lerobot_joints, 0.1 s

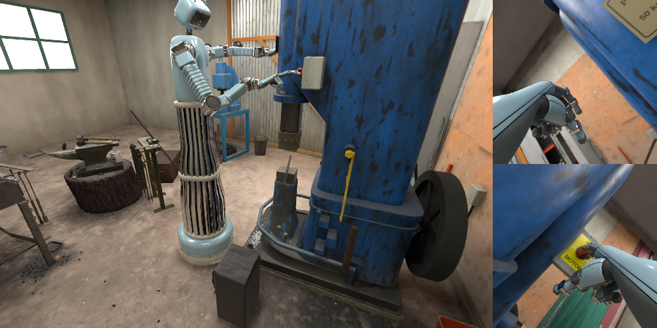R joints 25 20 -37 110 131 71 -119, 591 -113 1349, 64 -25 -72, 71 -16 69, 108, tips 41 68 127, 30 203 89, 5 203 108, -10 58 62, -22 57 57. L joints 45 94 -45 103 9 -18 89, 629 378 1523, 61 -5 -79, -79 5 -62, 41, tips 16 -60 127, 26 -118 128, 7 -118 127, -10 -63 72, -21 -61 63. Torso joints 737. Camera 503 -1490 1481, -9 91 -40, 99 10 0
{"right_j1.pos": 24.8, "right_j2.pos": 19.6, "right_j3.pos": -37.3, "right_j4.pos": 110.3, "right_j5.pos": 130.7, "right_j6.pos": 71.4, "right_j7.pos": -119.0, "right_grip.pos": 100, "right_thumb_x.pos": 41.3, "right_thumb_y.pos": 68.1, "right_thumb_z.pos": 127.3, "right_index_x.pos": 30.2, "right_index_y.pos": 203.1, "right_index_z.pos": 89.0, "right_middle_x.pos": 4.6, "right_middle_y.pos": 202.7, "right_middle_z.pos": 107.7, "right_ring_x.pos": -9.6, "right_ring_y.pos": 58.4, "right_ring_z.pos": 62.3, "right_little_x.pos": -21.7, "right_little_y.pos": 57.1, "right_little_z.pos": 56.9, "left_j1.pos": 45.0, "left_j2.pos": 93.6, "left_j3.pos": -44.9, "left_j4.pos": 102.8, "left_j5.pos": 9.0, "left_j6.pos": -18.1, "left_j7.pos": 89.4, "left_grip.pos": 38, "left_thumb_x.pos": 16.4, "left_thumb_y.pos": -60.4, "left_thumb_z.pos": 127.2, "left_index_x.pos": 25.9, "left_index_y.pos": -118.0, "left_index_z.pos": 127.6, "left_middle_x.pos": 7.2, "left_middle_y.pos": -118.1, "left_middle_z.pos": 127.0, "left_ring_x.pos": -9.6, "left_ring_y.pos": -63.4, "left_ring_z.pos": 71.8, "left_little_x.pos": -20.6, "left_little_y.pos": -60.9, "left_little_z.pos": 62.7, "t1.pos": 736.6}

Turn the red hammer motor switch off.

{"right_j1.pos": 26.4, "right_j2.pos": 21.4, "right_j3.pos": -38.7, "right_j4.pos": 110.4, "right_j5.pos": 131.1, "right_j6.pos": 74.5, "right_j7.pos": -127.2, "right_grip.pos": 100, "right_thumb_x.pos": 41.3, "right_thumb_y.pos": 69.5, "right_thumb_z.pos": 127.3, "right_index_x.pos": 27.2, "right_index_y.pos": 202.1, "right_index_z.pos": 91.0, "right_middle_x.pos": 5.7, "right_middle_y.pos": 205.7, "right_middle_z.pos": 104.7, "right_ring_x.pos": -9.3, "right_ring_y.pos": 57.8, "right_ring_z.pos": 62.5, "right_little_x.pos": -21.7, "right_little_y.pos": 57.4, "right_little_z.pos": 57.2, "left_j1.pos": 45.1, "left_j2.pos": 93.5, "left_j3.pos": -45.0, "left_j4.pos": 102.7, "left_j5.pos": 9.1, "left_j6.pos": -18.2, "left_j7.pos": 89.2, "left_grip.pos": 38, "left_thumb_x.pos": 16.4, "left_thumb_y.pos": -59.7, "left_thumb_z.pos": 127.1, "left_index_x.pos": 26.0, "left_index_y.pos": -117.8, "left_index_z.pos": 127.6, "left_middle_x.pos": 7.2, "left_middle_y.pos": -118.0, "left_middle_z.pos": 127.1, "left_ring_x.pos": -10.0, "left_ring_y.pos": -63.4, "left_ring_z.pos": 70.7, "left_little_x.pos": -20.0, "left_little_y.pos": -61.0, "left_little_z.pos": 63.1, "t1.pos": 736.6}
